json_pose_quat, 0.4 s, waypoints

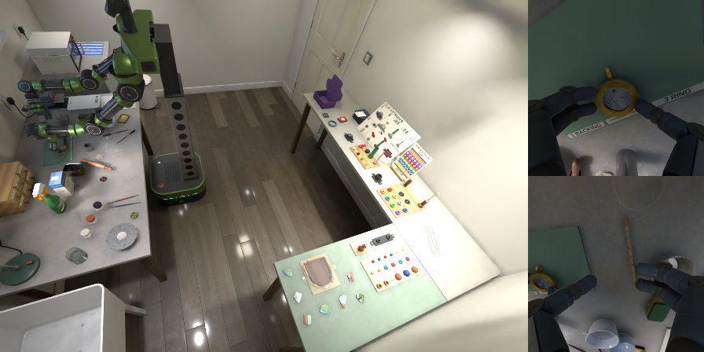R 731 -127 93, 0 1 -100, 11 -99 -1, 47, tips 0 -33 130, 12 32 131, -12 32 131. L 660 55 17, 0 -1 -100, -41 -91 1, 46, tips 0 32 129, 12 -32 131, -12 -32 131. Base. Camera -150 1447 1342, -28 -53 -80, -94 30 14
{"right": {"position": [0.731, -0.127, 0.093], "rotation": [0.003, -0.999, -0.053, 0.002], "gripper": 0.047, "thumb": [0.000, -0.033, 0.130], "index": [0.012, 0.032, 0.131], "middle": [-0.012, 0.032, 0.131]}, "left": {"position": [0.660, 0.055, 0.017], "rotation": [0.004, 0.977, -0.211, 0.002], "gripper": 0.046, "thumb": [0.000, 0.032, 0.129], "index": [0.012, -0.032, 0.131], "middle": [-0.012, -0.032, 0.131]}, "base": [0.000, 0.000, 0.000]}

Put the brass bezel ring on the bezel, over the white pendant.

{"right": {"position": [0.732, -0.128, 0.092], "gripper": 0.048, "index": [0.012, 0.033, 0.131]}, "left": {"position": [0.661, 0.054, 0.023], "rotation": [0.001, 0.981, -0.194, 0.001], "gripper": 0.045, "thumb": [0.000, 0.034, 0.130], "index": [0.012, -0.028, 0.131], "middle": [-0.012, -0.028, 0.131]}}
